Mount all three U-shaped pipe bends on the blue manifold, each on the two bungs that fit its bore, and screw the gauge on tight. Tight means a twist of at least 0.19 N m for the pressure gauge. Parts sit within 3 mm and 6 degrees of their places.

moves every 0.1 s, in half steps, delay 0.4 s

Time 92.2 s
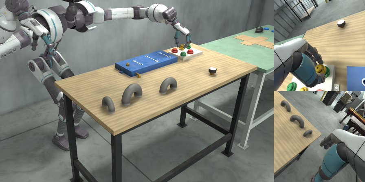C529 R378624588499600500584501445119t521486652i530630654m506630655e275648606 L581666744501600499405501531029t522467653i533418654m508418654e503632854

L410500433e520502458
L410502435e522504452
L408502434e523502449
L408502434e524502447
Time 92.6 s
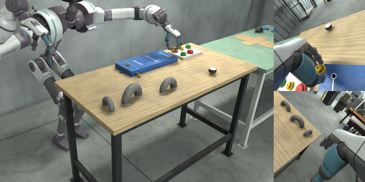C529 R378624588499600500584501445119t521486652i530630654m506630655e275648606 L562667730501600499405501531029t522467653i533418654m508418654e505632849

L410500435e525502437
L410502435e525502430
L410502433e525502424
L410502433e523502415
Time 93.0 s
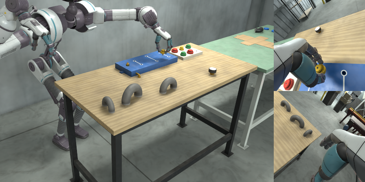C529 R378624588499600500584501445119t521486652i530630654m506630655e275648606 L543667716501600499405501531029t522467653i533418654m508418654e510633839

L412502436e521504414
L421504445e516504423
L435506454e511504432
L454508466e508504450
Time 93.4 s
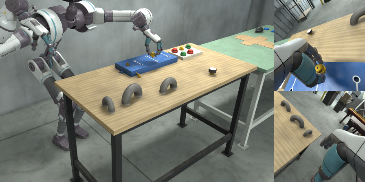C529 R378624588499600500584501445119t521486652i530630654m506630655e274648606 L525668702500600499405501531029t522467653i533418654m508418654e516634824

L471510480
L488508492
L497504497
hold
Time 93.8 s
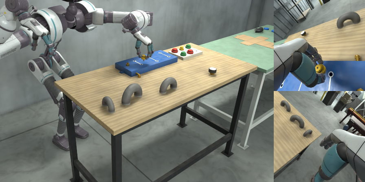C529 R378624588499600500584501445119t521486652i530630654m506630655e274648606 L511669692500600499405501531029t522467653i533418654m508418654e518634810

hold
hold
L499506497
L497512497
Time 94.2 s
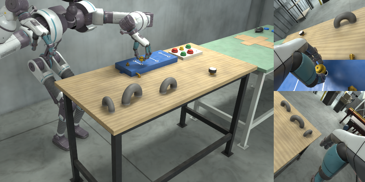C529 R378624588499600500584501445119t521486652i530630654m506630655e275648606 L509670691500600499405500531029t522467653i533418654m508418654e519635808

L497516497
L501514498
L500512500
L500512500
L500516500
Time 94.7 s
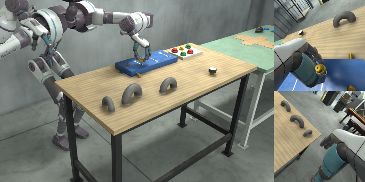C529 R378624588499600500584501445119t521486652i530630654m506630655e275648606 L509672690500600500405500531029t522467653i533418654m508418654e519636807

L500518500
L500516500
L500512500
L500508500
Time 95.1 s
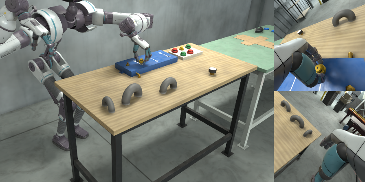C529 R378624588499600500584501445119t521486652i530630654m506630655e275648606 L509675690500600500405500531029t522467653i533418654m508418654e519638807

hold
hold
Lt500492498i500504499m500504499
L500500500t500501500i500501500m500501500
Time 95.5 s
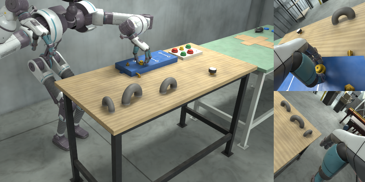C529 R378624588499600500584501445119t521486652i530630654m506630655e275648606 L509678690500600499405500531029t521467653i533418654m508418654e518640808

L500498500i500499500m500499500
L498496499
L498490499t501500500i500499500m500499500
L500482500t500501500i500499500m500499500e502484501
L505470504t500504500i500496500m500496500
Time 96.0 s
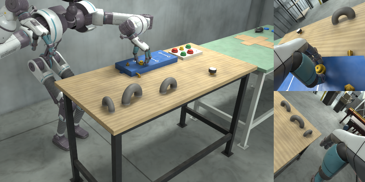C529 R378624588499600500584501445119t521486652i530630654m506630655e275648606 L509678690500600499405500531032t521469653i534417654m508417655e518639808

L513460513t500503500m500495500
L528464530i500497500
L548472547
L565482565t500503500i500497500m500497499e484486587
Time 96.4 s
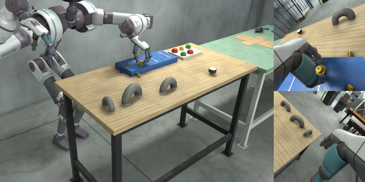C529 R378624588499600500584501445119t521486652i530630654m506630655e275648606 L509674690500600499405500531035t521470653i534415654m508415655e519637808

L575488575i500497500m501497499e478488594
L579492580m501498500e472492598
L577498580e470496593
L577500580e467496588
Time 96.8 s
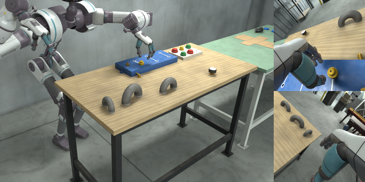C529 R378624588499600500584500445119t521486652i530630654m506630655e274648606 L518668699500600500405500531041t522473653i534412654m508411654e517634819

L578500578500500500500e466496584
L579498580e464494579
L577498580e464494572
L577498580e464494564
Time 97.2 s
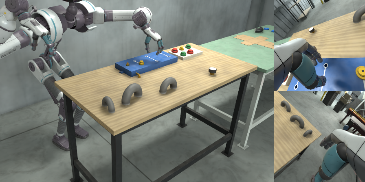C529 R378624588499600500584500445119t521486652i530630654m506630655e274648606 L534667716500600500405500531045t521475653i534409654m509409654e510633839

L577500580e466498558
L577500582e466496554
L577500582500500500500e467494548
L577498582
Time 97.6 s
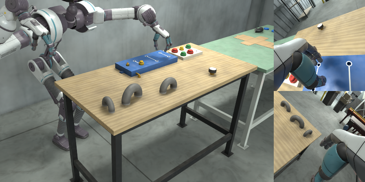C529 R378624588499600500584500445119t521486652i530630654m506630655e275648606 L550667733500600500405500531045t521475653i534409654m509409654e503632854

L575500581
L575500579
L575500579
L573502578
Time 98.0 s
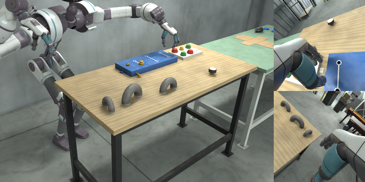C529 R378624588499600500584500445119t521486652i530630654m506630655e274648606 L566667751499600500405499531045t521475653i534409654m509409654e496631864

L568502575
L557506563e489494513
L545508548e493494508
L531510533
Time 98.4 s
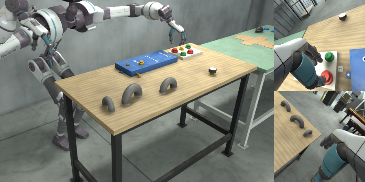C529 R378624588499600500584500445119t521486652i530630654m506630655e274648606 L581667768499600500405499531045t521475653i534409654m509409654e491631869

L519512521
L507508511
hold
L500500500
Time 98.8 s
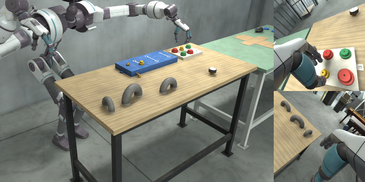C529 R378624588499600500584500445119t521486652i530630654m506630655e274648606 L591668778499600500405499531045t521475653i534409654m509409654e490630871

hold
L501502498
L499508496
L498518493
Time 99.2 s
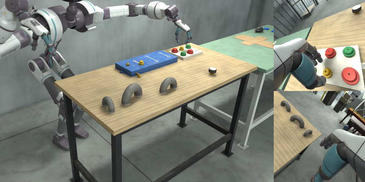C529 R378624588499600500584501445119t521486652i530630654m506630655e274648606 L592669780500600500405500531045t521475653i534409654m509409654e489630872

L497534495
L497544497
L498544499
L500538500t500499500i500501500m500502500
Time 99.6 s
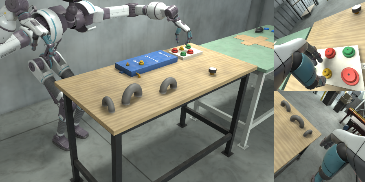C529 R378624588499600500584501445119t521486652i530630654m506630655e274648606 L592671779500600500405500531045t521475653i534409654m509409654e490631871

L500526500t500495500i500505500m500505500
L500516500t500492500i500508500m500508500
Lt500490500i500510500m500510500
Lt500491500i500510500m500510500
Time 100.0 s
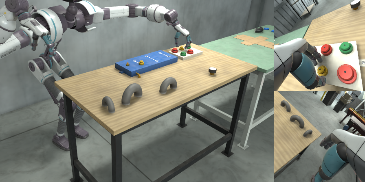C529 R378624588499600500584501445119t521486652i530630654m506630655e274648606 L592679779500600500405500531045t521475653i534409654m509409654e489632872

L500502500t500502500i499500500m499500500
Lt501495498i499501499m499502498
Lt501487497i499504498m499504497
L500500500t502483496i499507498m500507497
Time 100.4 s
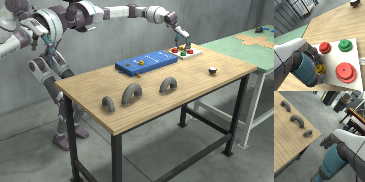C529 R378624588499600500584501445119t521486652i530630654m506630655e274648606 L592681779500600500405500531030t521468653i534418655m510418655e489633872

L500494500
L500486500t501484496i499509498m500508498
L500474500
L498466499
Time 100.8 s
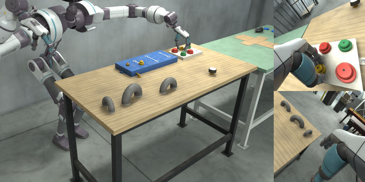C529 R378624588499600500584501445119t521486652i530630654m506630655e274648606 L592681779500600500405500531029t522467653i534417654m509418654e489633872

L494458494
L485452482500504500500
L466454462500508500500e506488494
L447464443500510500500e506486494
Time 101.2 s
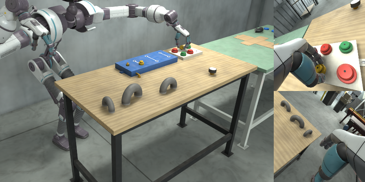C529 R378624588499600500584501445119t521486652i530630654m506630655e274648606 L592677779500600500405500531029t521467653i534418655m509418654e489632872

L431476429500512500500
L420488423500514500500
L417496420499514502500
L414500422501514503500
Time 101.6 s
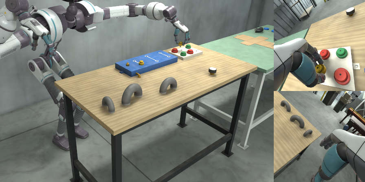C529 R378624588499600500584501445119t521486652i530630654m506630655e275648606 L585668771500600500406500535029t521467653i534418655m509418654e490630871

L413502424499514502500
L410502427499514502500
L410500427499516502500e518498476
L408500428500516500500e519496475
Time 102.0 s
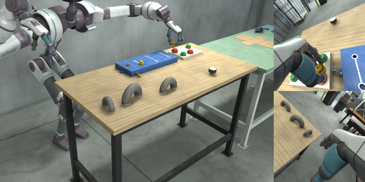C529 R378624588499600500584501445119t521486652i530630654m506630655e275648606 L568667755500600500410500545029t521467653i534418655m509418654e493630868

L409500431500514500500
L406502432499514502500
L405502436499514502500
L405500436499514502500e527502456
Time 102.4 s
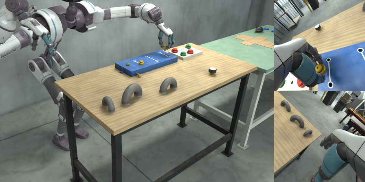C529 R378624588499600500584501445119t521486652i530630654m506630655e274648606 L549667739501600500416500554029t521467653i534418655m509418654e496631864

L403502437499514502500e529498450
L402502439499516502500
L402502441499516502500
L405502442500514500500
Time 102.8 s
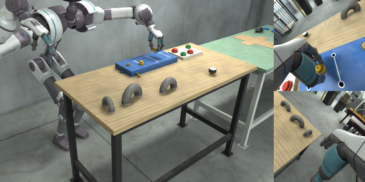C529 R378624588499600500584501445119t521486652i530630654m506630655e274648607 L530667725500600500422500562029t521467653i534418655m509418654e501632856

L414506449500512500500e528504440
L427508459501510503500e523500449
L448506473499508502500
L468508483
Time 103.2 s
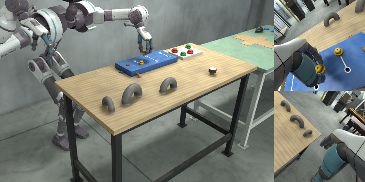C529 R378624588499600500584501445119t521486652i530630654m506630655e274648606 L510668712500600500429501570029t521467653i534418655m509418655e508633844

L485508493500502500500
L494506498
hold
hold
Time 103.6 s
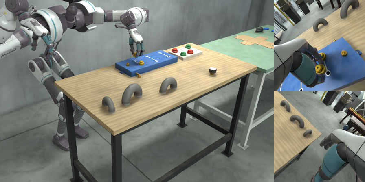C529 R378624588499600500584501445119t521486652i530630654m506630655e274648606 L498669705500600500432500574029t521467653i534418655m509418655e512634835

hold
L500506500
L500512500499502502500
L500514500
L500514500500500500500
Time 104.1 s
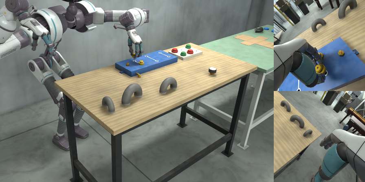C529 R378624588499600500584501445119t521486652i530630654m506630655e274648606 L497670705500600500433500574029t521467653i534418655m509418655e512634835

L498514499
L500514500
L500514500
L500516500
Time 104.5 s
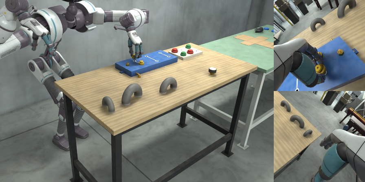C529 R378624588499600500584501445119t521486652i530630654m506630655e274648606 L497673705499600500433500574029t521467653i534418655m509418655e511636835

L500516500
L500514500
hold
hold
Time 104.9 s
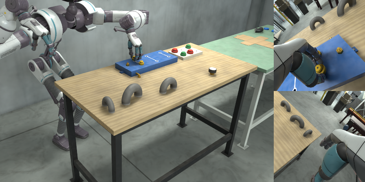C529 R378624588499600500584501445119t521486652i530630654m506630655e274648606 L497676705499600500433500574029t521467653i534418655m509418655e511638836

Lt501488498i499506499m500506498
L500500500t500496499i500502499m500502499
Lt500501500i500499500m500499500
L500498500
L500490500i500499500m500499500
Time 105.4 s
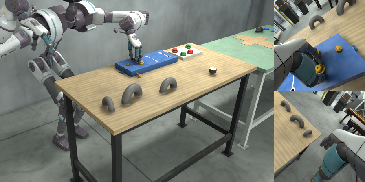C529 R378624588499600500584501445119t521486652i530630654m506630655e274648606 L497678705500600499433500574029t521467653i534418655m509418654e511638836

L502482501t500501500i500499500m500499500
L506470502t500503500i500497500m500497500
L517462506500498500500t500505500i500495500m500494500e499476504
L539464515500494500500t500503500m500495500e494476519
L563472525500492500500t501500500i500499500m500499500e487482534
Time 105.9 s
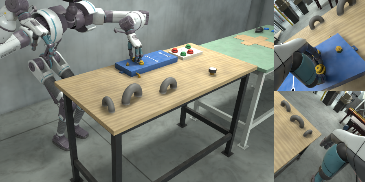C529 R378624588499600500584501445119t521486652i530630654m506630655e274648606 L497676705499600500433500574033t521469653i534416655m509416655e511638836

L586484534500490500500t500502500i500497500m500497500e481490544
L598488540500488500500t500506500i500494500m500494500e479492546
L603494544500486500500t500510500i500491500m500491500e479496546
L603496544500486500500i500493500m500493500e480496542
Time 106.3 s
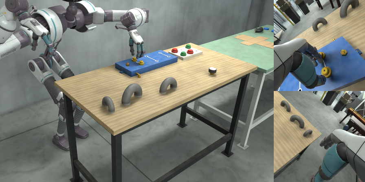C529 R377624588499600500584501445119t521486652i530630654m506630655e274648606 L502670707500600500431500573041t521473653i534411655m509411655e510634839

L603498546501486498500e482498536
L601498545501486498500e484498530
L600500547501486498500e486498525
L600500547501486498500e487496521
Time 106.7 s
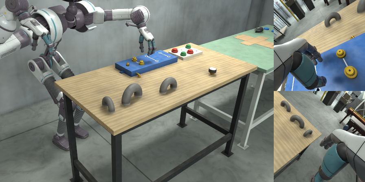C529 R378624588499600500584500445119t521486652i530630654m506630655e275648606 L523667716499600500425499566056t521480653i534404655m509404655e506632849

L600502547500486500500
L600500547500486500500
L599500551501486498500
L601498552499486496500
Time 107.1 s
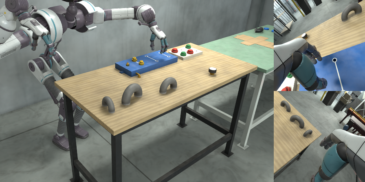C529 R378624588499600500584500445119t521486652i530630654m506630655e274648607 L544667726499600500419499558060t521482653i534402655m509401655e502632854

L598498553499486497500e499496504
L598500555501486498500e499492504
L598498555501486498500
L596498554501486498500
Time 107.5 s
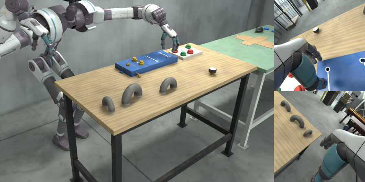C529 R378624588499600500584501445119t521486652i530630654m506630655e274648607 L565667737499600500413499550060t521482653i534402655m509401655e501632856

L592504555501486498500
L586504553501488498500
L572506544501490498500
L558508536501492498500
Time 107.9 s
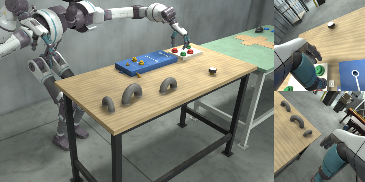C529 R378624588499600500584500445119t521486652i530630654m506630655e274648606 L585666748499600500409499541061t521482653i534402655m509401655e502632855

L539510523501494498500e504496493
L523510514501496498500
L509506505
hold
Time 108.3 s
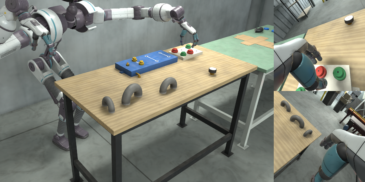C529 R378624588499600500584500445119t521486652i530630654m506630655e274648606 L602668759498600500406498534061t521482653i534402655m509401655e503633853

hold
L500500500
L500502500
L499508497
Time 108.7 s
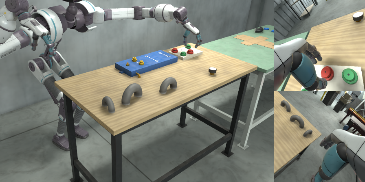C529 R378624588499600500584501445119t521486652i530630654m506630655e274648606 L606669762499600500405499531061t521482653i534402655m509401655e503632853

L497518495
L497534495
L499544497499498497500
L500546500
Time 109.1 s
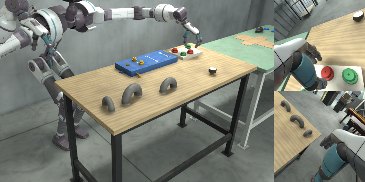C529 R378624588499600500584501445119t521486652i530630654m506630655e274648606 L606670762499600500405499531061t521482653i534402655m509401655e503632853

L500536500500500500500t500497500i500502500m500502500
L499526502t500493500i500505500m500506500
L500514500t500490500i500509500m500509500
L500506500t500489500i500510500m500510500
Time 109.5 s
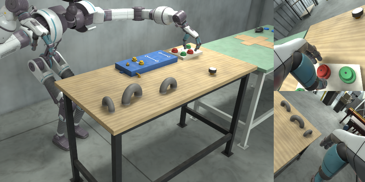C529 R378624588499600500584501445119t521486652i530630654m506630655e274648606 L606678761500600500405500531061t521482653i534402655m509401655e503635853

Lt500502500i500505500m500505500
Lt500499499i499502499m500501499
Lt501491498i499504499m500503498
Lt502482497i499506499m500506498
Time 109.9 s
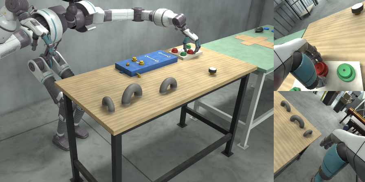C529 R378624588499600500584501445119t521486652i530630654m506630655e274648606 L606681761500600500405500531046t521475653i534409655m509409655e503636853

Lt502482497i499508499m500507498
L500496500t501483497i499509498m499508498
L500488500t501483497
L500474500
L500464500m500508498
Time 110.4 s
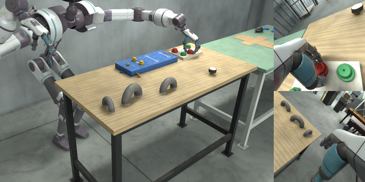C529 R378624588499600500584501445119t521486652i530630654m506630655e274648606 L606681761500600500405500531044t521475653i534410655m509410654e503636853

L493456496
L485454489e503484497
L470458476e499482502
L453468464
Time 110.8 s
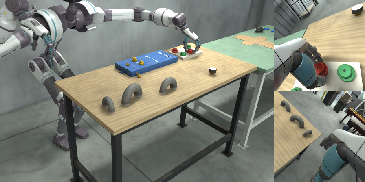C529 R378624588499600500584501445119t521486652i530630654m506630655e274648606 L606678761500600500405500531044t521475653i534410654m508411654e503635853

L434478449
L421482439
L414490434
L412496434e505498491
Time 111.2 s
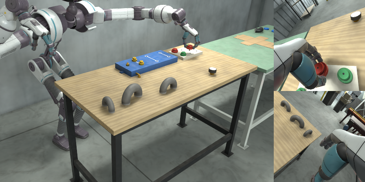C529 R378624588499600500584501445119t521486652i530630654m506630655e274648606 L602670758500600500405500531044t521475653i534410654m509411654e503632853

L414500434e509496484
L413502432e511500480
L413502432e516500471
L413500432
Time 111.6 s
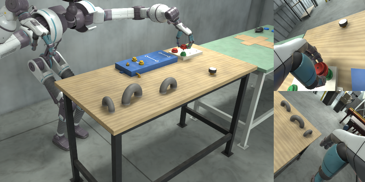C529 R378624588499600500584501445119t521486652i530630654m506630655e274648606 L585667745500600500405500531044t521475653i534410654m509411654e504632852

L412502434
L412502434
L414504434e521502456
L418504435e521500448
